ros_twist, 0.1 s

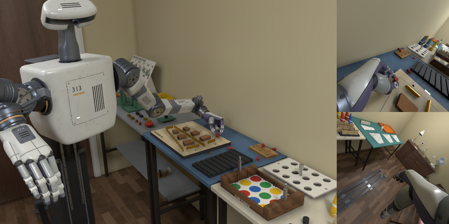R 445 -368 369, 0 0 -100, 100 0 0, 96, tips 15 -12 123, 21 106 124, 4 106 125, -13 107 122, -28 104 102. L 203 712 42, 51 -64 -57, -77 -63 1, 2, tips 16 -34 124, 16 -58 126, 6 -44 68, -10 -41 60, -22 -41 54. Base. Camera 1075 -665 751, -62 71 -34, 76 65 -5

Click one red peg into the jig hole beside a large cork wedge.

right_twist: {linear: {x: 0.000, y: 0.000, z: 0.000}, angular: {x: 0.00, y: 0.00, z: 0.00}}
right_gripper: {position: 0.096}
right_thumb: {thumb_x: 0.000, thumb_y: 0.000, thumb_z: 0.000}
right_index: {index_x: 0.000, index_y: 0.000, index_z: 0.000}
right_middle: {middle_x: 0.000, middle_y: 0.000, middle_z: 0.000}
right_ring: {ring_x: 0.000, ring_y: 0.000, ring_z: 0.000}
right_little: {little_x: 0.000, little_y: 0.000, little_z: 0.000}
left_twist: {linear: {x: 0.000, y: 0.000, z: 0.000}, angular: {x: 0.00, y: 0.00, z: 0.00}}
left_gripper: {position: 0.000}
left_thumb: {thumb_x: 0.000, thumb_y: 0.000, thumb_z: 0.000}
left_index: {index_x: 0.000, index_y: 0.000, index_z: 0.000}
left_middle: {middle_x: 0.000, middle_y: 0.000, middle_z: 0.000}
left_ring: {ring_x: 0.000, ring_y: 0.000, ring_z: 0.000}
left_little: {little_x: 0.000, little_y: 0.000, little_z: 0.000}
cmd_vel: {linear: {x: 0.000, y: 0.000}, angular: {z: 0.00}}
